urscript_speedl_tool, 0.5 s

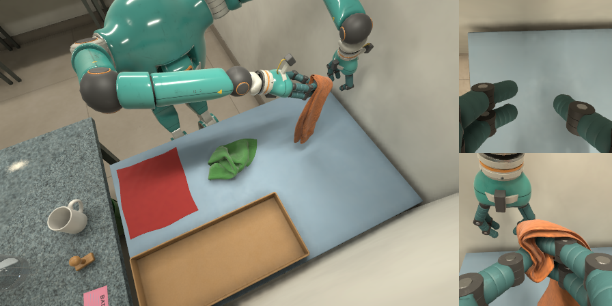R 205 520 476, 89 37 27, 33 -10 -94, 0, tips 0 -7 146, 12 7 148, -12 9 147. L 349 635 586, 20 97 15, 35 7 -94, 31, tips 0 24 145, 12 -23 147, -12 -23 146. Base. Camera 833, -5 89 45, 100 5 0

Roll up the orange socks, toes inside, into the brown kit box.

speedl(in_tool([-0.001, 0.000, 0.000, -0.05, -0.02, -1.81]), a=5) # right
rq_move(255) # right
set_thumb([0.000, 0.000, 0.000]) # right
set_index([0.000, 0.000, 0.000]) # right
set_middle([0.000, 0.000, 0.000]) # right
speedl(in_tool([0.000, 0.000, 0.000, 0.00, 0.00, 0.00]), a=5) # left
rq_move(193) # left
set_thumb([0.000, 0.000, 0.000]) # left
set_index([0.000, 0.000, 0.000]) # left
set_middle([0.000, 0.000, 0.000]) # left
set_base([0.000, 0.000, 0.000])
